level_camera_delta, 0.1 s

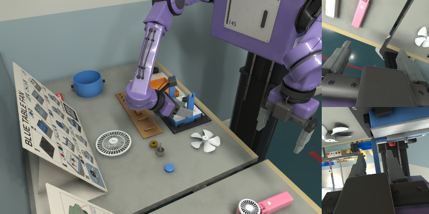R 86 583 742, 74 55 37, -45 1 89, 43. L 299 461 480, 0 100 0, -63 0 77, 94. Base. Camera 668, 0 61 79, 100 0 0

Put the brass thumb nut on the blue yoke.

R475500486484485526500 L500500500 B500500500
